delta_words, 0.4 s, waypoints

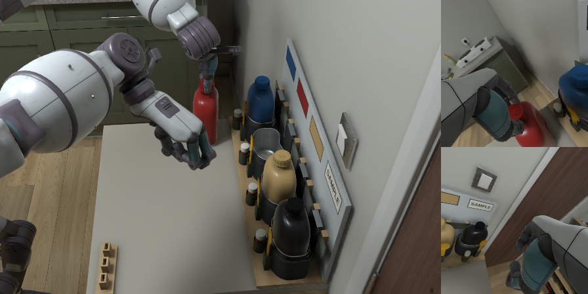R -57 737 693, 12 99 -9, 80 -15 -58, 11, tips 24 36 133, 26 80 136, 9 54 93. L -28 888 1170, 0 100 0, 4 0 -100, 34, tips 23 -29 153, 33 -84 154, 8 -84 153. Base. Camera 1102, 1 70 71, 100 -1 0

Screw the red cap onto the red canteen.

R right 2 away 1 tipaway 0 open 1t500500500i500500500m500500500 L down 12 cw 35 close 15t502464488i498519494m500516496 B500500500
